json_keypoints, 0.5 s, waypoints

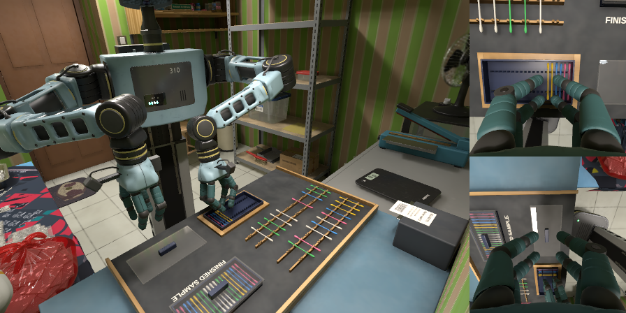R 490 -192 145, 0 0 -100, -98 -21 0, 26, tips 19 -21 131, 19 21 131, -19 21 131, -19 -21 131. L 437 18 56, 28 6 -96, 22 -98 0, 13, tips 19 15 131, 19 -14 131, -19 -12 131, -19 13 131. Base. Camera 986 -249 492, -78 45 -43, 51 86 -4
{"right": {"points": [490.2, -191.9, 265.3, 512.2, -187.1, 145.2, 467.5, -196.7, 145.3], "thumb": [18.6, -21.1, 130.9], "index": [18.6, 20.9, 131.2], "middle": [-18.6, 21.0, 131.2], "ring": [-18.6, -20.9, 131.2]}, "left": {"points": [403.6, 10.6, 170.9, 441.0, 2.0, 56.0, 433.8, 34.0, 56.0], "thumb": [18.6, 14.8, 130.8], "index": [18.6, -14.3, 130.8], "middle": [-18.6, -12.5, 130.9], "ring": [-18.6, 12.6, 130.7]}, "base": [0.0, 0.0, 0.000]}

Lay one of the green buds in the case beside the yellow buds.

{"right": {"points": [490.0, -191.8, 265.0, 512.3, -187.0, 145.0, 467.1, -196.6, 145.1], "thumb": [18.6, -21.4, 131.0], "index": [18.6, 21.1, 131.2], "middle": [-18.6, 21.3, 131.2], "ring": [-18.6, -21.1, 131.2]}, "left": {"points": [465.2, 54.1, 180.9, 519.8, 50.8, 73.0, 513.1, 80.3, 72.9], "thumb": [18.6, 12.7, 130.8], "index": [18.6, -12.7, 130.8], "middle": [-18.6, -12.7, 130.5], "ring": [-18.6, 13.5, 130.8]}, "base": [0.0, 0.1, 0.000]}
